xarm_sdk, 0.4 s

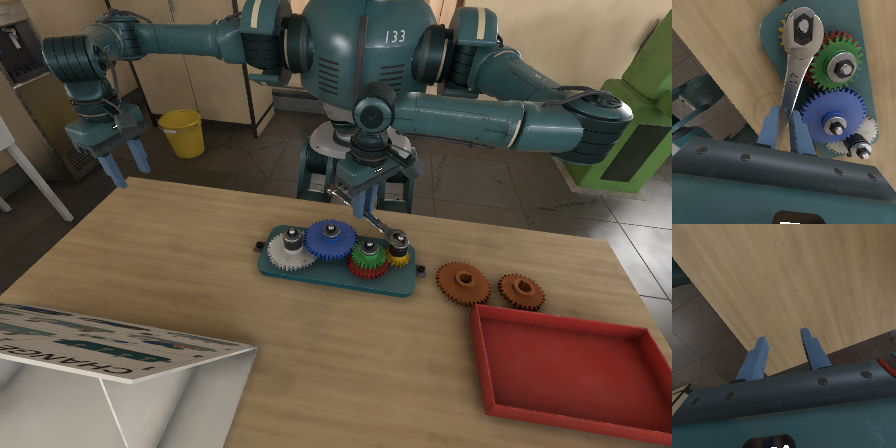R 365 -410 120, -1 0 -100, 97 -25 -1, 46. L 333 43 78, -1 0 -100, 75 -66 -1, 17. Base. Camera 822 56 502, -71 -10 -69, -16 99 3
right.set_servo_cartesian([365.3, -410.4, 120.5, -179.7, 0.0, 75.6])
right.set_gripper_position(355)
left.set_servo_cartesian([333.4, 43.5, 77.5, -179.7, 0.4, 48.9])
left.set_gripper_position(129)
base.move(0.0, 0.0, 0.0)

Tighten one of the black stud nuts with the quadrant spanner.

right.set_servo_cartesian([365.2, -410.3, 120.7, -179.7, 0.1, 75.6])
left.set_servo_cartesian([324.5, 56.5, 78.0, -179.7, 0.1, 39.9])
left.set_gripper_position(0)
